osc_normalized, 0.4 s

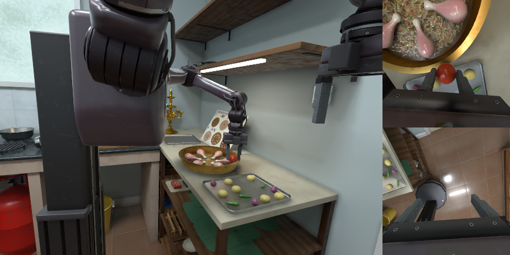R 420 -291 374, 0 0 -100, 0 -100 0, 110. L 487 304 100, 0 -1 -100, 99 -17 0, 44. Base. Camera 120 -542 410, 17 97 -19, 99 -16 5

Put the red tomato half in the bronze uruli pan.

[0.001, 0.002, 0.000, 0.000, 0.000, 0.000, -1.00, -0.252, 0.555, -0.008, 0.006, -0.006, 0.296, 0.25, 0.000, 0.000, 0.000]
